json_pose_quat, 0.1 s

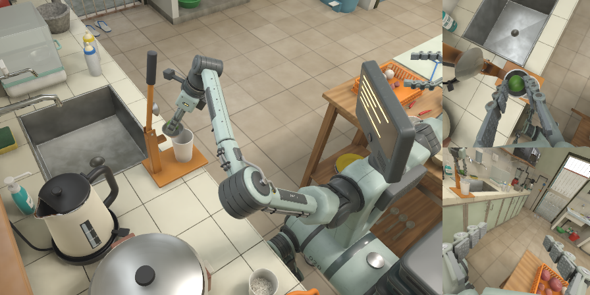R 244 -270 283, 86 42 -29, 48 -86 18, 116. L 521 429 191, 33 27 -91, 63 -78 0, 33. Camera -146 754 906, 53 -40 -75, -57 -82 3
{"right": {"position": [0.244, -0.270, 0.283], "rotation": [0.079, -0.762, -0.254, -0.590], "gripper": 0.116}, "left": {"position": [0.521, 0.429, 0.191], "rotation": [0.074, -0.920, -0.327, -0.204], "gripper": 0.033}}

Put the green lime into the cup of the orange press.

{"left": {"position": [0.521, 0.428, 0.189], "gripper": 0.052}}
